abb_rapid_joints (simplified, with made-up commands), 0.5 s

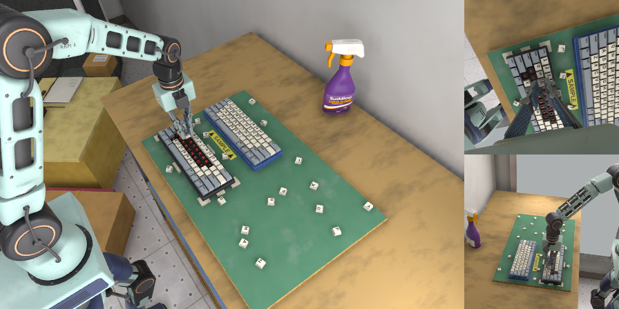R joints -12 22 12 107 -6 51 -63, 458 173 1042, 0 0 -100, 100 0 0, 15. Torso joints 420. Base. Camera 243 -511 1754, 30 56 -77, 83 -55 -8
MoveAbsJ [-12.3,22.4,11.8,107.0,-5.8,50.9,-63.0], v10, fine, tool0;
g_MoveTo 15.4;
Set_torso [419.6];
Set_base [0.0,0.0,0.0];

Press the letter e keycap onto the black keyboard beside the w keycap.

MoveAbsJ [-12.2,22.9,11.7,106.9,-5.8,50.5,-63.0], v10, fine, tool0;
g_MoveTo 15.0;
Set_base [-0.1,0.0,0.0];
